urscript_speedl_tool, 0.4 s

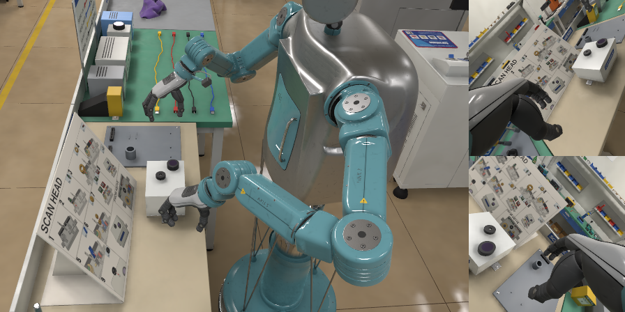R -142 782 1110, 0 100 0, -96 0 -29, 71, tips 15 4 124, 24 90 125, 6 90 126. L -44 782 683, 0 100 0, 96 0 -29, 49, tips 15 -15 124, 24 -78 125, 6 -79 125. Base. Camera 1775, 6 64 77, 100 -9 0

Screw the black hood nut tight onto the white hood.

halt
